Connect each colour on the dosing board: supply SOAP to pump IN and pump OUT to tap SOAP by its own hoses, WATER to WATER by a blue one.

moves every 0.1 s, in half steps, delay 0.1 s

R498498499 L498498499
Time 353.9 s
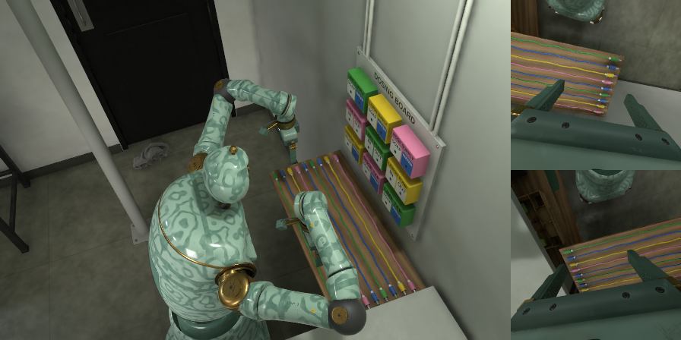C549 R512802430500600499472501596110e527765362 L498801533500600500471501596110e444765579

R498494499 L498494499
R496484499e491480497 L496484499e493480495
R496470499501500498500e483464494 L496470499501500498500e487462493
R494456498e477450492 L494456498e486448491
R496448499e475442493 L494448498e485442488
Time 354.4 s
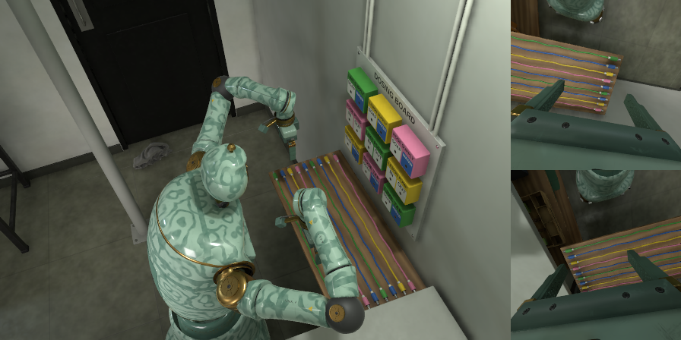C549 R511795430501600500472501596110e524758361 L497794533501600500471500596110e442757577

R498452499e479448495 L498450499e489448490
R500454500e480450495 L500452500e489448490
R500452500e480448495 L500452500e489446490
R498450499e480446497 L498452499e489446490
R497454501e480450495 L498456499e491450490
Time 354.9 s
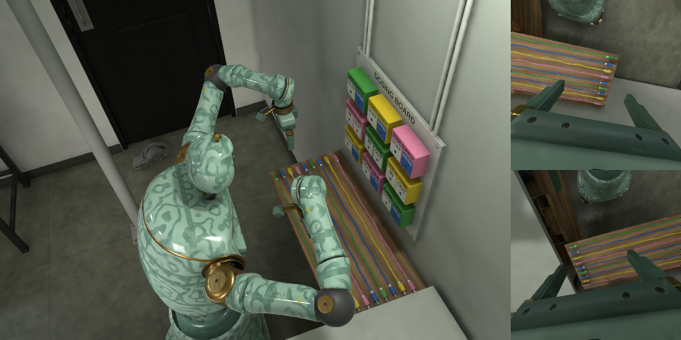C549 R511782430501600500472501596110e518743360 L497781533501600500471501596110e439743574

R499460502e482454496 L500458500e493454491
R500462500e484456497 L500460500e493456491
R500460500e484456497 L500462500e493454491
R498460499e484456497 L500462500e493456491
R500464500e486460497 L500464500e494458492
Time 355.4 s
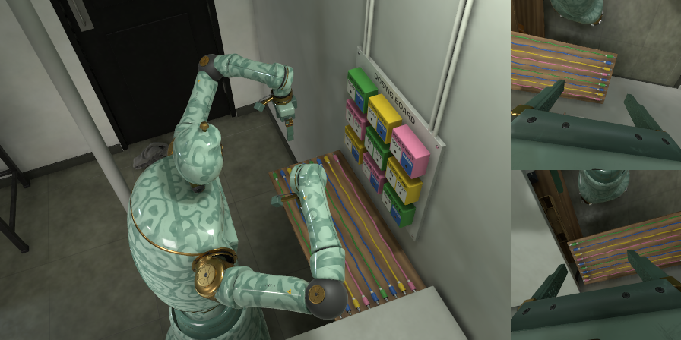C549 R511772430501600499472501596110e514731359 L497770533501600500471500596110e437730572

R502464501e488460498 L501464498500500500500e494458492
R502466501e488458498 L501466498e496458492
R500476500e490464499 L500476500e496464494
R500490500499500502500e494480498 L502490501499500502500e497478497
hold
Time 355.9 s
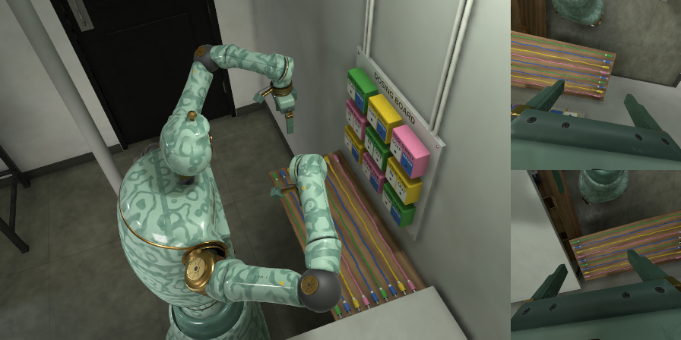C549 R511765430501600499472501596110e511722359 L497763533501600500471500596110e436721570

hold
hold
hold
hold
R500498500 L497508501502506501500
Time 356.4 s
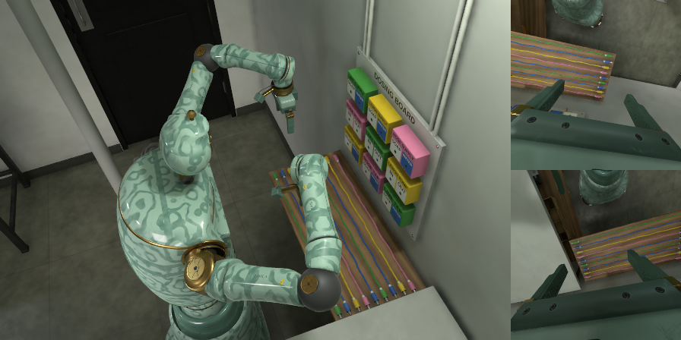C549 R512765430500600499472501596110e511722359 L498764533500600500471500596110e436721570

L495536507510524508500
L487574514521548518500
L478608520531576528500
L469630521531598538500e550550496
L460636518528612546500e553558493
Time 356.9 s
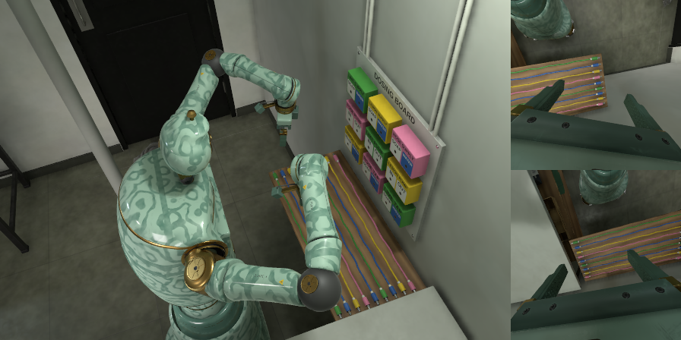C549 R512765430500600499472501596110e511722359 L494782536488597520516482597110e442726570

L454626509521616550500e547564493
L453608501515608548500e541564491
L458586494509592541500
L473556493505564529500
L485528495502534518500
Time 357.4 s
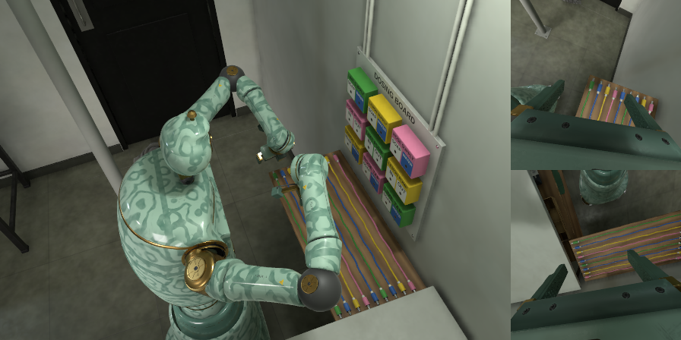C549 R512765430500600499472501596110e511722359 L483812537484585550593496537110e453743568

L492508497500512506500
hold
hold
hold
hold
hold
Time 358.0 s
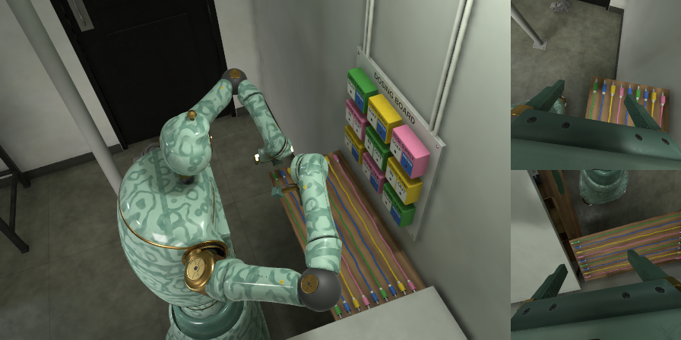C549 R512765430500600499472501596110e511722359 L482814537485584552596500528110e455746568

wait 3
R497500501502500501500
R494502506503500503500
R490504511506502506500e500500500
R486506516508504507500e499498497
R480506521511504510500e499500497
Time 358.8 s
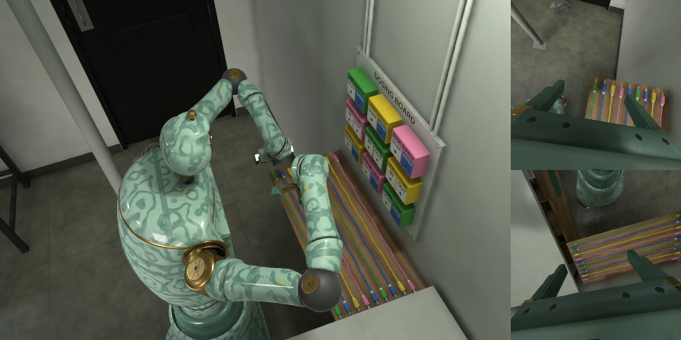C549 R510766433497600503473496596110e511722359 L482814537485584552596500528110e455746568

R474506527514504515500e503506499
R472506532516508520500e503506499
R466504537517512523500e503506499
R460500543520514526500e503508499
R453496549523518531500e503510497
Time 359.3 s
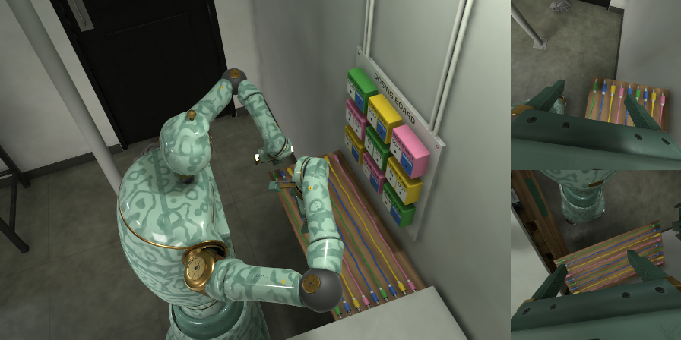C549 R501768442479596519484477596110e512723359 L482814537485584552596500528110e455746568

R451490555525522538500e503510497
R452480559525528543500e503510497
R455472563525534549500e503512497
R457462568525538555500e504512495
R467452571523544561500e503510497
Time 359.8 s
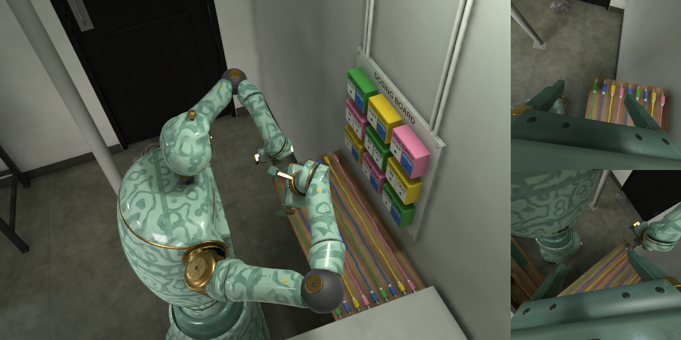C549 R490763457456578545518459589110e513725359 L482815537485584552596500528110e455746568

R479444571521550567500e503512497
R498440571519556572500e505520493
R520438569515560577500e504516495
R545442566511564582500e505518498
R566452559506568585500e504516499
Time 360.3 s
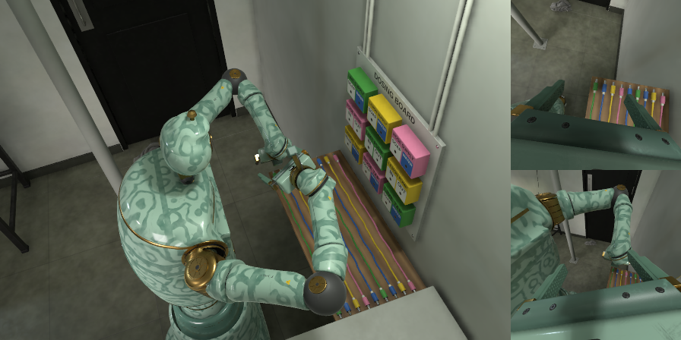C549 R491747478453531583584486553110e514728359 L482814537485584552596500528110e455746568

R588470550502572590500e504518495
R608490536500574591500e504516495 L500498500e500498500
R622516520496576590500
R628544503492578590500
R624568484489580587500
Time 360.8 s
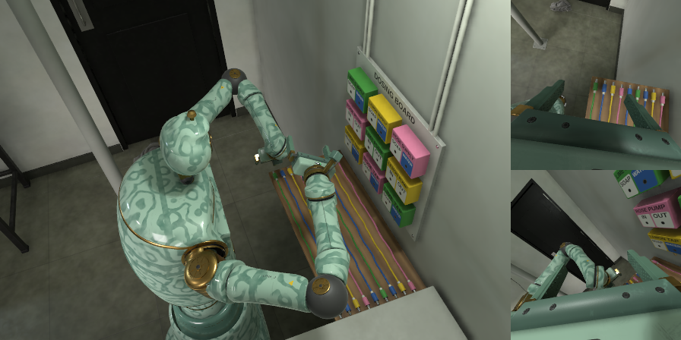C549 R516746486496512599584554496110e515731359 L482814537485584552596500528110e455746568

R617592463485582586500
R605612443480584582500e504516499
R584628423475582576500e504518499
R560634407474580569500e503512503
R537630394470576562500e502506501
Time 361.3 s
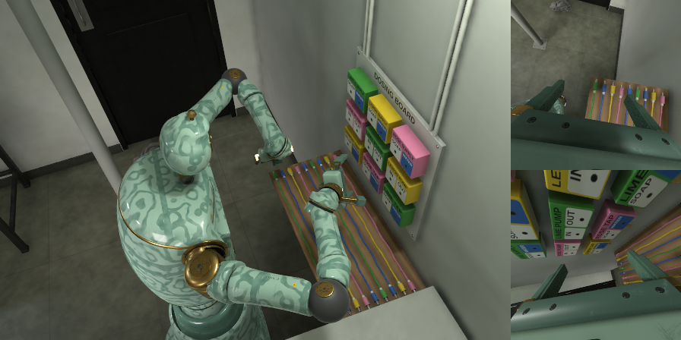C549 R544774472546545576504585448110e516736358 L482814537485584552596500528110e455745568

R513626384466574556500e503510503
R494614377461570550500e503508503
R478600376460564543500e503508503
R464584377457558538500e504510501
R456568383457550532500e504508508
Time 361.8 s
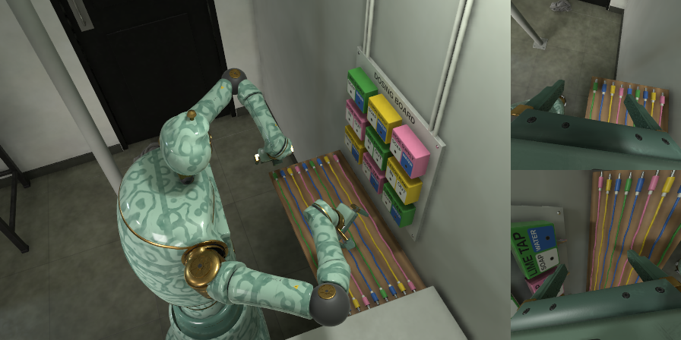C549 R544804441549584523434553446110e516739358 L482814537485584552596500528110e455746568

R454550391457544527500e504504508
R453536399458538523500e503504503
R453524409461530520500e502506505
R458514422464524517500e502506505
R461508429466520513500e503508503
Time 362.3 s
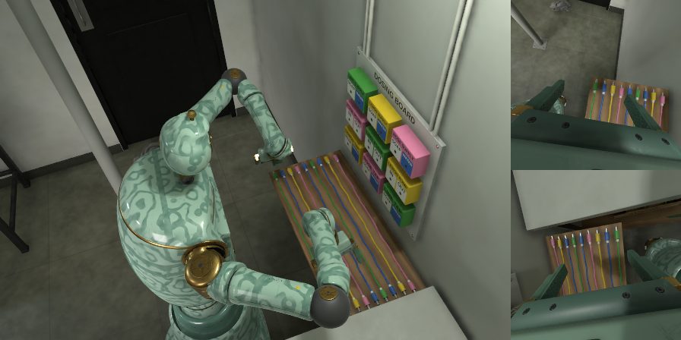C549 R531815412528592473409517463110e516741357 L482814537485584552596500528110e455746568

R467502442471516511500e502502505
R472498452475512510500e502502507
R480496461478508507500e502504505
R483498469483506505500e501504503
R486498478488506504500e501502503
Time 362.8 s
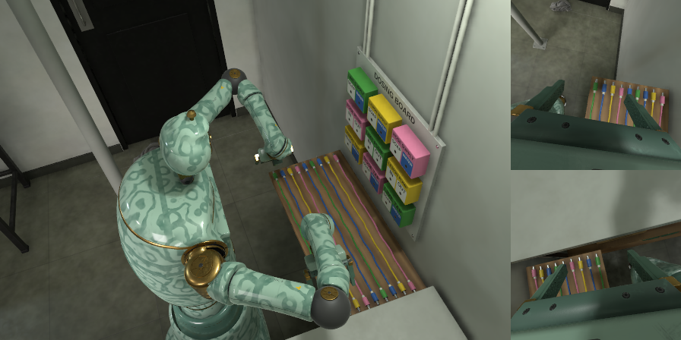C549 R525815400518586453405503470110e517743358 L482814537485584552596500528110e455746568

R490496486490504503500e502500501
R494498492
hold
hold
hold
E499512
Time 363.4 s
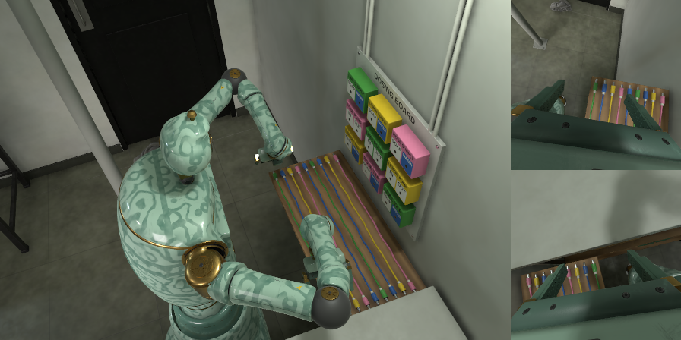C549 R523815397515584448404500472110e517743358 L482814537485584552596500528110e455746568

E496538
E492569
E490590
E490591
E492570
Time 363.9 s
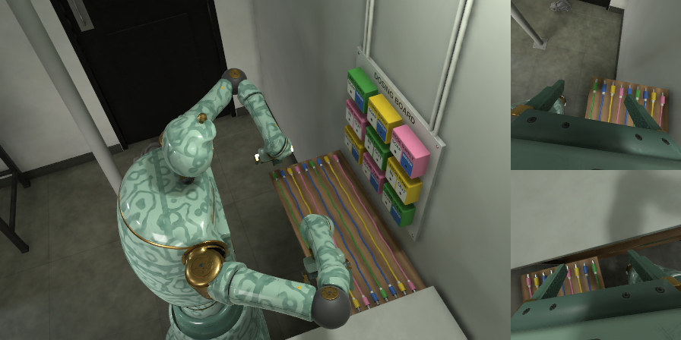C549 R523815397515584448404500472110e517743358 L482814537485584552596500528110e455746568

hold
hold
hold
hold
hold
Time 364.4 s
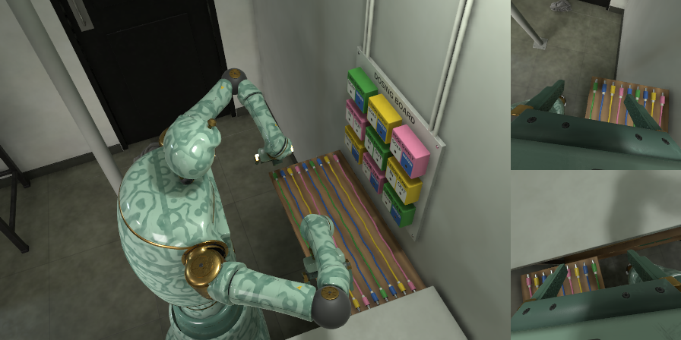C549 R523815397515584448404500472110e517743358 L482814537485584552596500528110e455746568

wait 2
R507504504496500499460 L508502502504500501460
R520510510492500500460 L519508508508498502460
R539520517484500497460 L537520517515498506460
R557528525478502496460 L551530525520498510460
R569538528476502495463 L562538530522498509460
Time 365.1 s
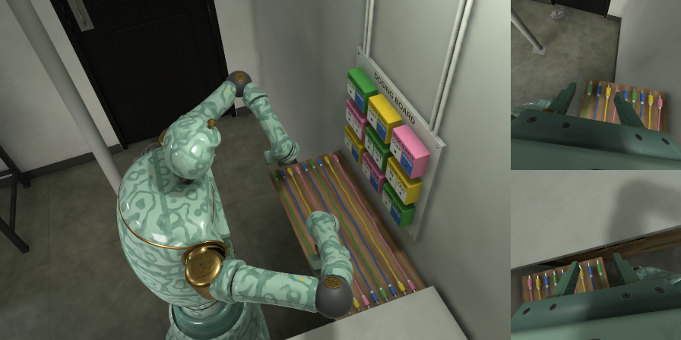C549 R529818400516579441404499472047e519744364 L488817540481579559596501529070e459746564

R573544528479500494500 L567544534521498508460
R574548526479498494500 L565546534521498506469
R574550526481498494500e503566570 L565548535519498506500e533560459
R576550526485496494500 L564550537516498503500
R574552524490496493500 L562552537512500501500
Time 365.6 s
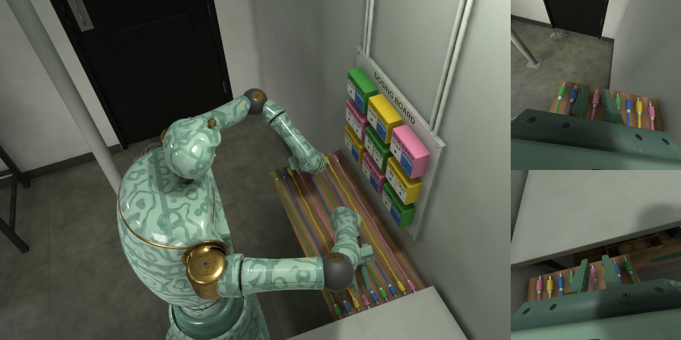C549 R549830407519564426404497473025e523756386 L506830549473565571594503533024e471758553

R572554523493496494500 L563552535509502498500
R565550519497494495500 L557548533505502497500
R550538515 L542538527503502497500
R533524509501494496500 L525524515
R515512504 L513510506
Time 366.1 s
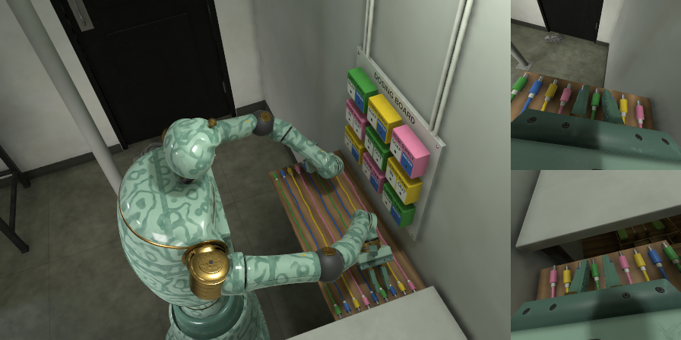C549 R566842413522560423404498471025e519774401 L520841558473560575594501533024e475774542

L503502503501502498500
hold
hold
hold
R502506501501498498500 L499508498501502498500
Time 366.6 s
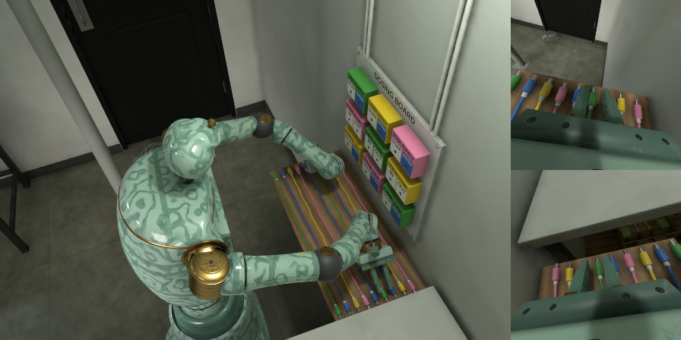C549 R567843413524560424405500469025e518775402 L521842558474560576595500532024e475775541

R502514501 L499518498
R500522500500498500500 L499526498
R500524500 L500526500
R498528499 L500526500
R498524499 L498526499
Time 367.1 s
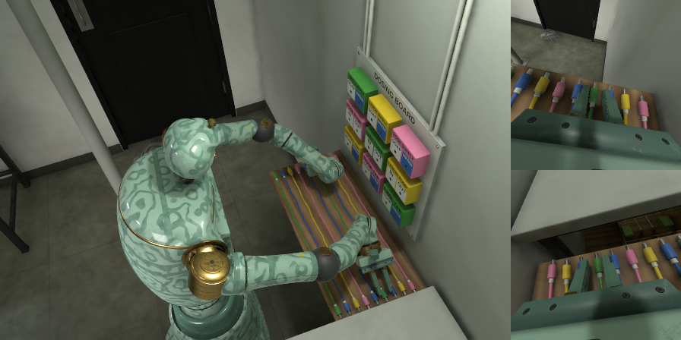C549 R568849413526560424405500468025e516780404 L521849558475560576595500532024e475780538

R498514499 L499514498
R500504500
hold
hold
R498498499502500499476 L500500500500500500476
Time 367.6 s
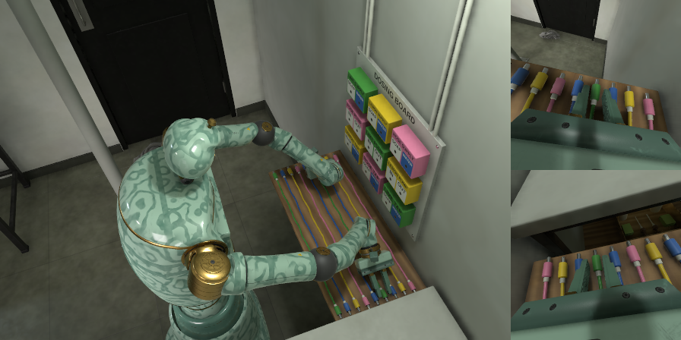C549 R568851413526560424405500468025e515781405 L521851558475560576595500532024e475781537

hold
R500498500500500500500 L498500499
hold
hold
hold
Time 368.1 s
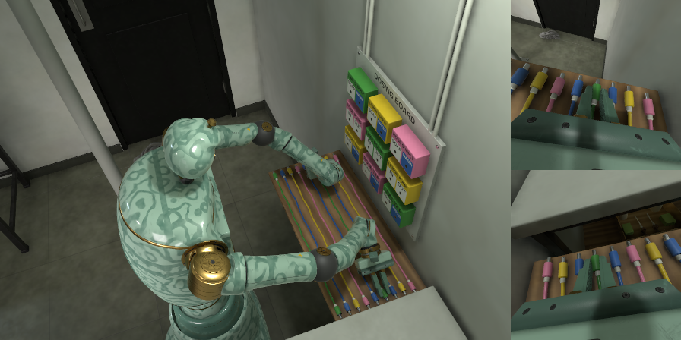C549 R568851413526560425405500468015e515781405 L521851558475560576595499532014e475781537

R498490501 L498490499
R497478503 L499478498
R498458506500496500500 L504456493501504498500
R502442507500492500500 L510436488501508496500
R514426508502486499500 L518418487502514494500
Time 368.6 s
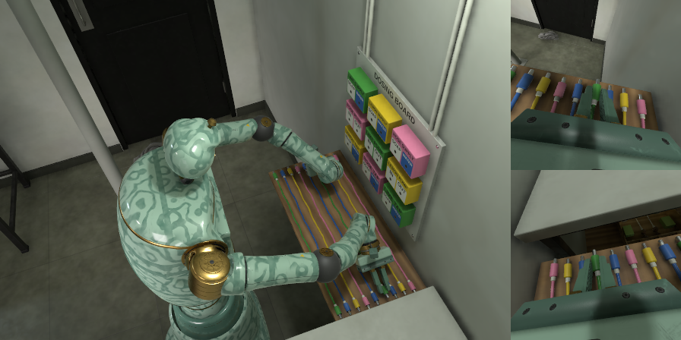C549 R568845414528560425406501465015e517778402 L521844557477560577596498529014e475778540

R525418507503478497500 L529406487502522492500
R529420508503470497500 L536404485501530490500
R526424510504468495500 L537404480500534487500
R516428515506466495500 L530410469500534487500
R504436522505464497500 L522420459497534489500
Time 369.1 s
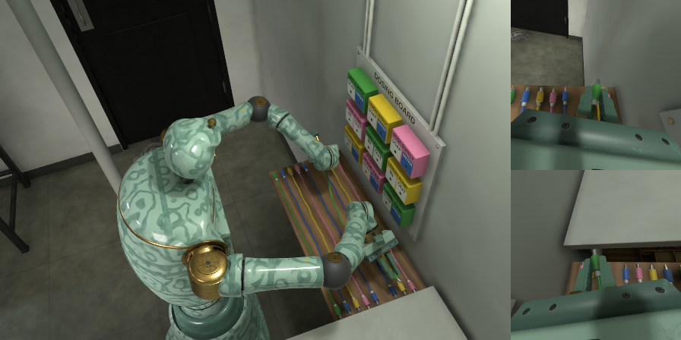C549 R574824417547561436417505444015e522764391 L530820552503561579599489504014e474763549

R492444527504464499500e504460464 L519428447496536491500
R485450531504466499500 L517434440496536491500
R482456534505466497500 L515438436495536490500
R481460536507466498500 L515440434493536490500
R480464540507464498500 L516444430493536490500
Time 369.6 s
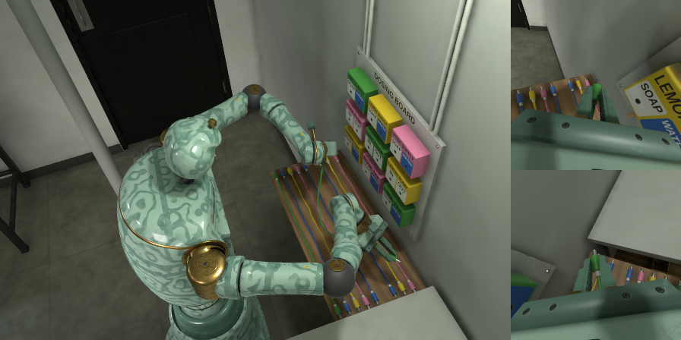C549 R571811425565563458441509420015e523754381 L535802536534562570594480472014e471753553

R479470542507464498500 L516448430493534490500
R481474542507464498500 L519450428493536490500
R483476543507464498500 L519452428492536491500
R483480543507464498500 L519454426492536491500
R483482545507464498500 L521454427493536490500
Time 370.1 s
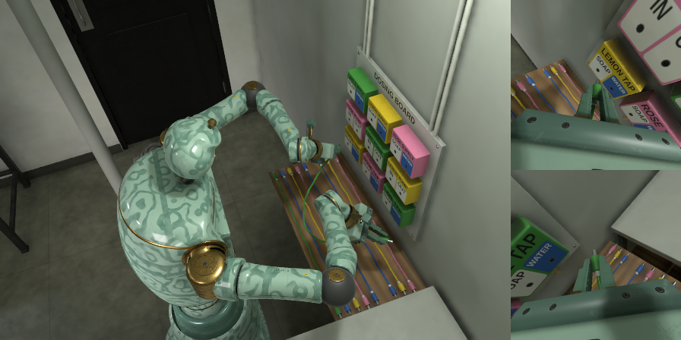C549 R566804437576564486470515406015e522752374 L540788517560562550578470445014e471750553

R483484545507464498500 L522456425491536489500
R482484547507464498500 L522458425491536489500
R482484547507464498500 L522458425491536489500
R482486547509464498500 L522456425490536491500
R482488547509464498500e496498484 L522458425490536491500
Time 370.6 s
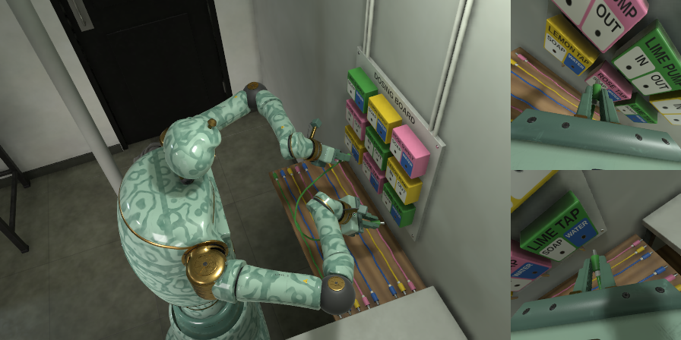C549 R561800450576563516503521402015e521753370 L546776497578559522552458426014e473750551

R483488545507466498500 L521460427490536491500
R491488539506470500500 L524466440492530491500
R499492533506478500500 L525474457493522494500
R507496521502488501500 L521488479497512497500
R509498511500494500500 L514496494498506499500
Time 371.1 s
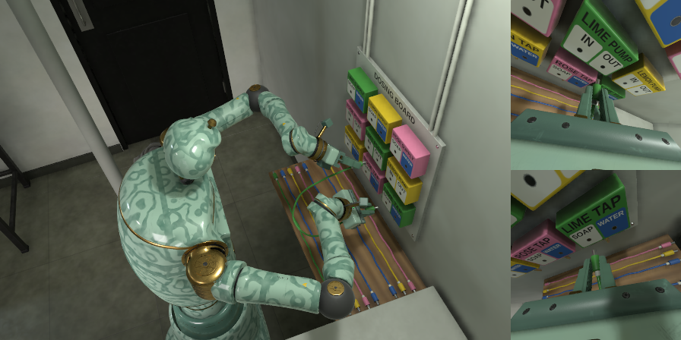C549 R559797460570561538528526407015e521753367 L552768481584554497529451418014e475750548

L506498500498502499500
hold
hold
hold
hold
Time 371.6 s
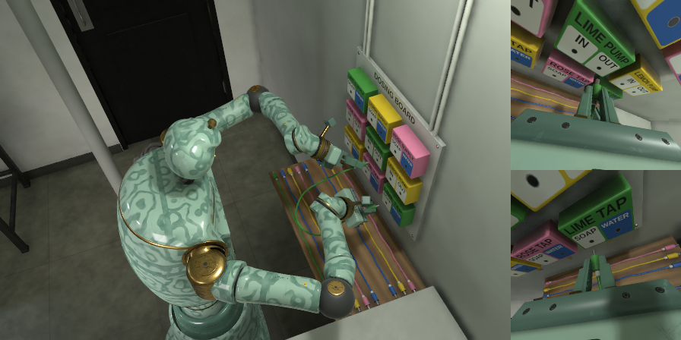C549 R560797461569561539530526408015e521753367 L554767481584554495527450418014e475751548

hold
hold
R498498499
hold
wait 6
R512504508 L513500504
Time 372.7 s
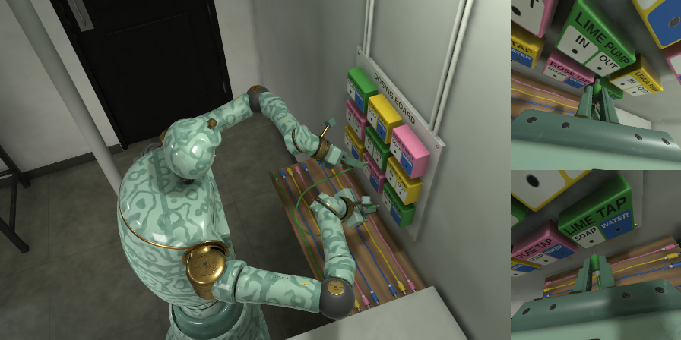C549 R560797461569561539530526408015e521753367 L554768481584554495527450418014e475751548

R523508515501498498500 L527502508500498500500
R517506513 L523502507
R507500504
R506498502502500501500 L506496502
R513498504 L513498506
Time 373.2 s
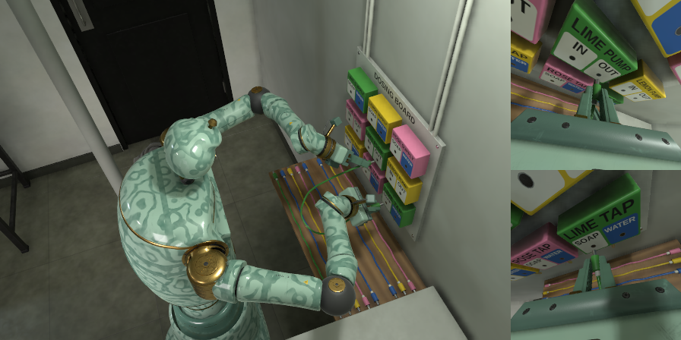C549 R564798463569560540530526408015e521754370 L558768482584554496528450418014e476751546

R519500508 L521500508
R519498508 L521500508
R512498503 L510498503
L506500502501500498500
hold
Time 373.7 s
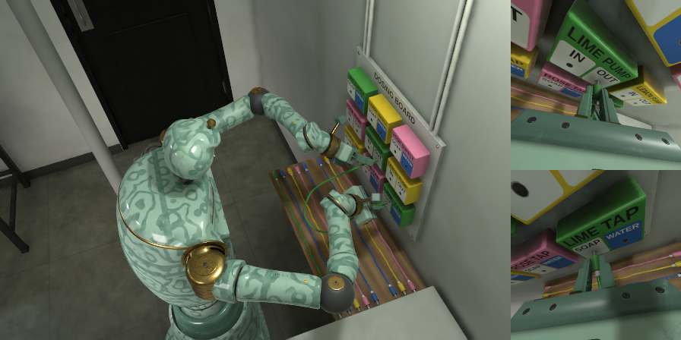C549 R567799464569561540530526408015e521754371 L562768483584554496528450418014e476752546

hold
hold
hold
hold
hold
R513498504 L513500504
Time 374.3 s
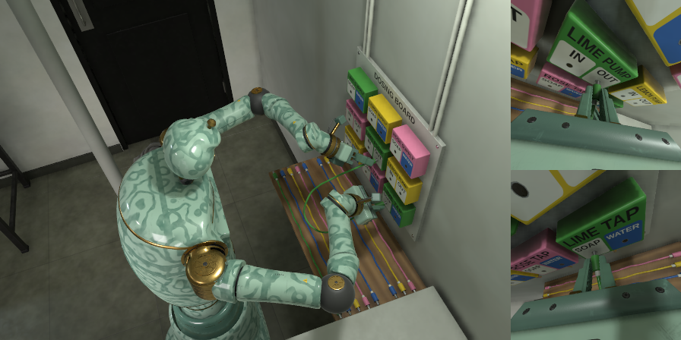C549 R567799464569561540530526408015e521754371 L562768483584554496528450418014e476752546

R521498508 L521500506
R526500510 L525502507
R528500510 L529502508
R528500510 L529502508
R519500507 L521502506
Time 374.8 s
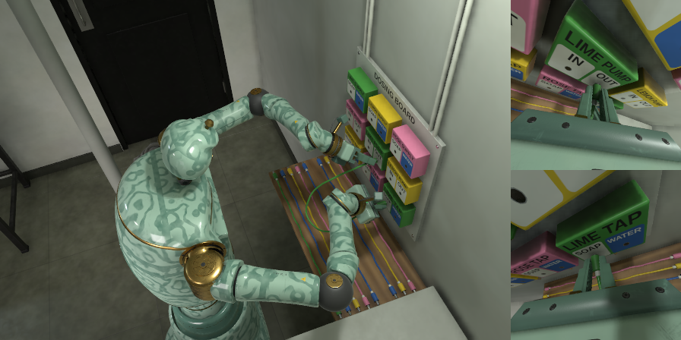C549 R570799465568562539530526408015e522754373 L564768484584555496528450418014e477752545

R508498502 L508500502
R496498499 L496500499
R496498499 L494498498
R496496499
hold
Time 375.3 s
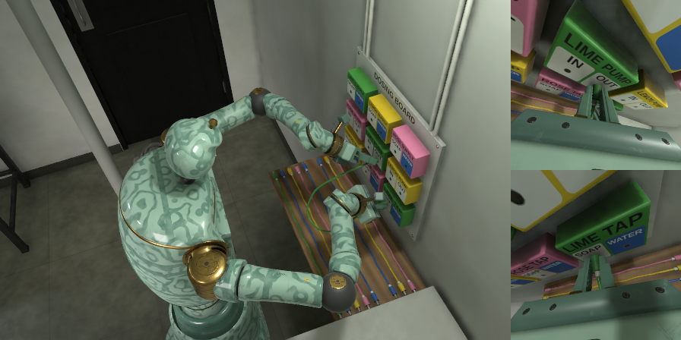C549 R570799465569560540530526408015e522754372 L564768484584554496528450418014e477752546

hold
R496496499500500500510 L496498499500500500510
hold
hold
hold
